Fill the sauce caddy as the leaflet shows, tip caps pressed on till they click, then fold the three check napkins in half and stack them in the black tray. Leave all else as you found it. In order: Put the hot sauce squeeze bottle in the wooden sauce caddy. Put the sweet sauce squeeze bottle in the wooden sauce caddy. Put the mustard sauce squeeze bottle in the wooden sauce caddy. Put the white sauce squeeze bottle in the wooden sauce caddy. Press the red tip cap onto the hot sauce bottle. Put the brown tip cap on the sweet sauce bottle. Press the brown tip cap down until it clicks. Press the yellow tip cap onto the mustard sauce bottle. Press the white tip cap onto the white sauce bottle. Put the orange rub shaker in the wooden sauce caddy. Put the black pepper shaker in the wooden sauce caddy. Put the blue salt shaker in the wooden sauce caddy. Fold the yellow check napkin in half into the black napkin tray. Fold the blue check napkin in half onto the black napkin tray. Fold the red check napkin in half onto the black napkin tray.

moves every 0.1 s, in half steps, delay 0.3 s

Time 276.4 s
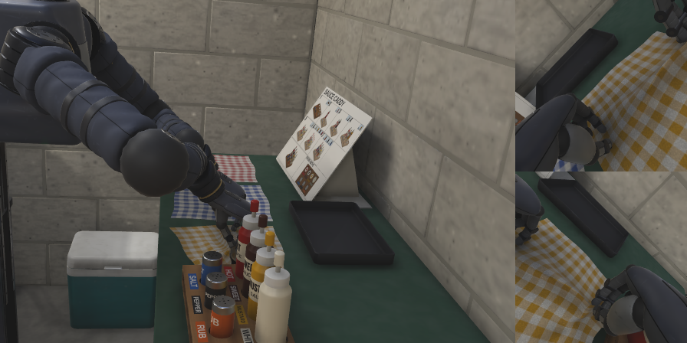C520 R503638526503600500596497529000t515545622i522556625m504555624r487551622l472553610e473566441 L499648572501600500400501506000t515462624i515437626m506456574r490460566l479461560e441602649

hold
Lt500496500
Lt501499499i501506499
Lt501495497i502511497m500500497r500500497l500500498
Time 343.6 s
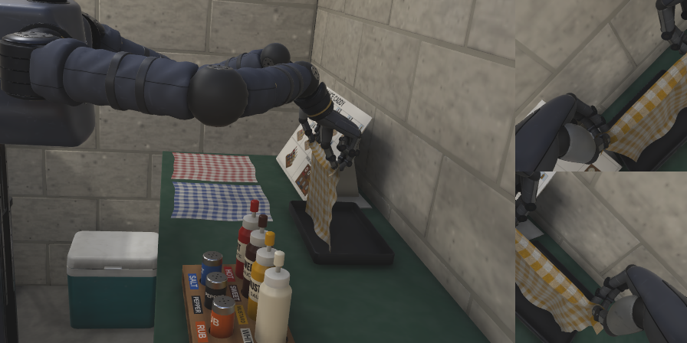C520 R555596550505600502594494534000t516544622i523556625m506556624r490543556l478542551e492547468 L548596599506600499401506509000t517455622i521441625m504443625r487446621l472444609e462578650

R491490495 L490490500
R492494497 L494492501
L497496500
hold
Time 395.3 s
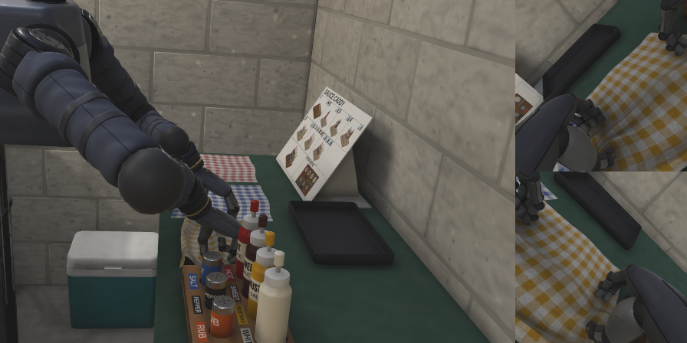C520 R497648529501600501595498530038t515520624i524573625m506573624r491540561l479539556e472574443 L490648578503600499400503504041t516477623i521420625m504421625r488421621l472419609e431606653

R502510497r500500502l500501501 Lt497517501
Rt499499500l500500501 L496512502m500501500
Lt497515500m500501499
Lt497514500
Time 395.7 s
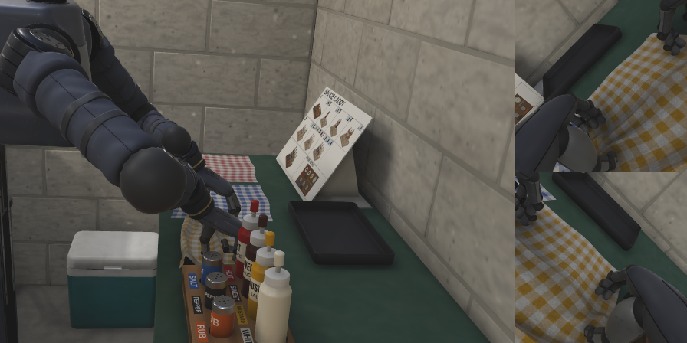C520 R498648529501600501595498530046t516516624i524577626m506578626r490541565l478539558e473574444 L491648578503600499400503504045t517482624i521423625m504422626r488422621l472420609e431606653

Rt499502500i500498499m500498499 Lt497508500i500502500m500502499r500502500l500502500
Rt499505500i500496499m500497499 Lt499499500r500506500l500506500
R502510497t500513499i500493499m500494499r500500497l501501498 L496512502t500489498i500506499m500503499r500506500
R504510498t501523495i499489498m500490497 L500512503t501479496i500511498m500506499r500505500l500504500
R508510499t502533491i499485497m499485496r500500497l501501497 Lt502475494i500513498m501508499r500503500l500503500
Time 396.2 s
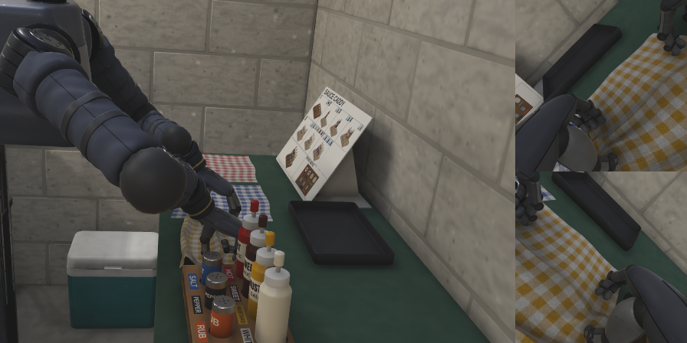C520 R498648529501600501595498530046t516515624i524576625m506577625r490541566l478539559e473574444 L491648578503600499400503504044t516483624i521424625m504423625r488423622l472421609e432606653

R513510500i499488497r500500497 L509510505t502476494i500510498m501507499r500503500l500503500
Rt501511497i499493499m500493499l500500498 L510508503t499509503i500494502m500499502r500499500l500499500
R502504497t500498502i500499501m500500501r500500499l500500499 L503506502t498518505i500490503
R502502497t499489505i501505502m501505502r500500502l500500502 L503504502t498515504r500499500l501500500
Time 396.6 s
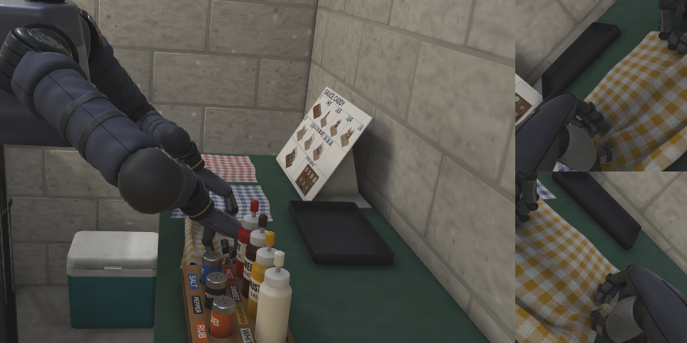C520 R499649529502600501595498530006t517541619i523562623m506563622r490541563l479540556e473574444 L491649578502600499400502504015t517463620i521436623m504431623r488429622l472427609e431606653

Rt498481506i501509502m501509503r500499503l500499504 Lt498512502i500492502r500501500
R507504498i501509503m501506503r500499503l500499504 L504510501t499508502i500497501m500499501r500502500l500502500
R506506499t498486503i501508502m500503502r500500502l500500502 L504510501i500499501m500500501r500502500l500502500
Rt498488503i501504502m500500501r500500502 L503510502t499504501i500501500m500502500r500502500
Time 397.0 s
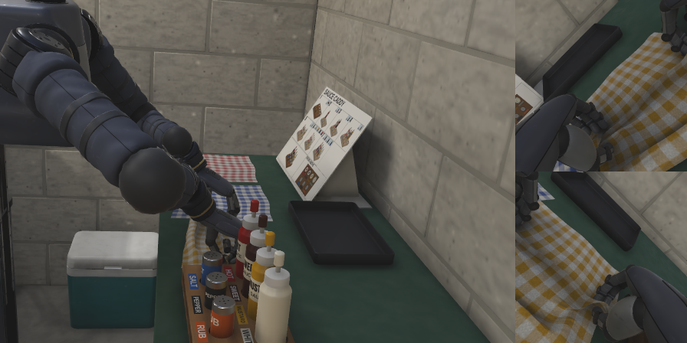C520 R499649529502600501595497530008t516539621i523560623m506563623r490540563l479540556e473574444 L492648578503600499400503504024t516470623i521431625m504431625r488429622l473427609e432606653

R502508497t498488503i501504501 L503510502t500497500i500504499r500507500l500507500
R504508498t498491503i500501501m500499501r500500501 Lt500487497i500509498m500504499
Rt499500501i500498500m500498500r500501500 L505510504t502477493i500513496m500506498
R502510497t499507498i499494498m500495498r500500498l501500498 L508510503t502472490i500513496m500507497r500502500
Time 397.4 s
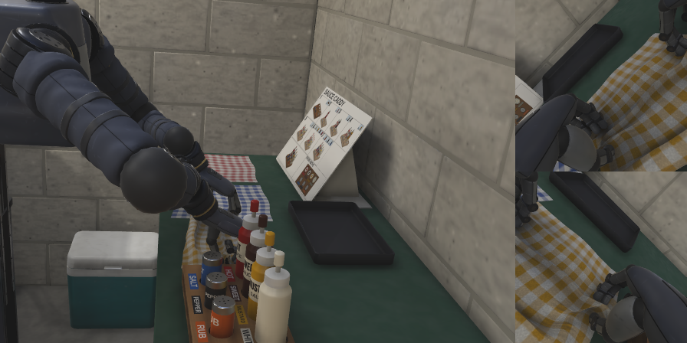C520 R500648529503600502595497530019t516532623i524566625m506567625r490540566l478539559e473574444 L493648578503600499400503505026t516472624i521432626m504432625r488431622l473429609e432606653

Rt500509498i499493498m500495498r500500497 Lt502484494m500506499r500502500l500502500
Rt499505499i500497499m500498499r500500497l501501497 Lt500496498i500504499m500503500r500503500l500503500
Rt499503500r500500497 Lt499501501i500502500m500501501r500503500l500503500
Rt499501500i500502501m500502501r500500497l500500498 Lt499504502i500501501r500503500l500503500
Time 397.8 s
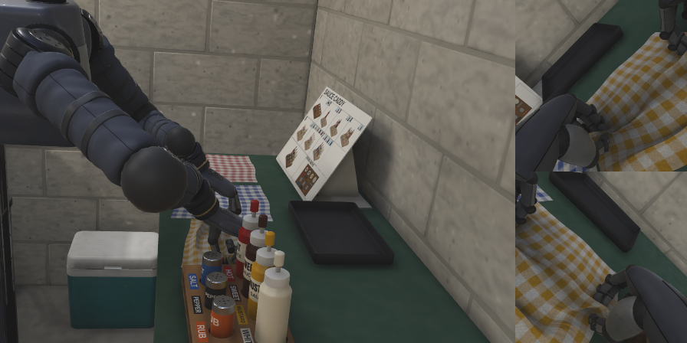C520 R501648529502600502595498530016t516532623i523564625m506563624r490540565l479539558e473574444 L494649578503600499400503505001t517456620i521442623m504437623r488437622l472435609e432606653

Rt499500500r500501498l500500498 Lt499506503i500499501m500500501
Rt498495501i500503501m500503501r500501504l500498503 Lt499506502r500502500l500502500
R504510498498500499500t498494501r500501504l500499503 Li500498501
Rt497494501l500499503 Lt500504501
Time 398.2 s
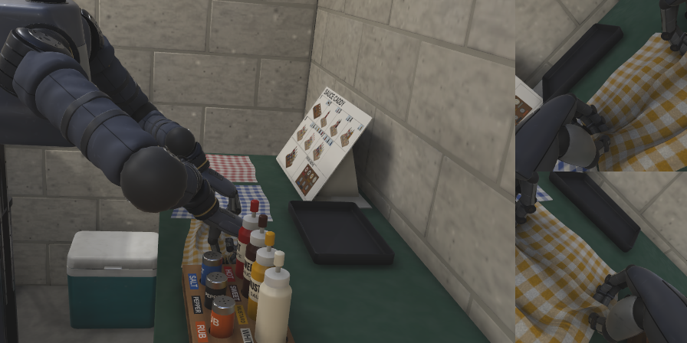C520 R501648529502600502595498530015t517533624i523563625m506563624r490540561l479540555e473574444 L494649578503600499400503505003t516459621i521442624m504438624r488441622l472439609e432606653

Rt497494501r500500502l500500502 Lt500505502i500497501
Rt498499501i500497500m500497500
R502508497t499503500m500498500r500499500 L502506501t499505502r500499500l500499500
R505508497t499501501i500497500m500498500r500499500 L503506502t499504502i500499501m500502501r500498500l500498500
R508508496t499503500i500497500m500496500 L506506502t500501501m500499501r499500500l501500500
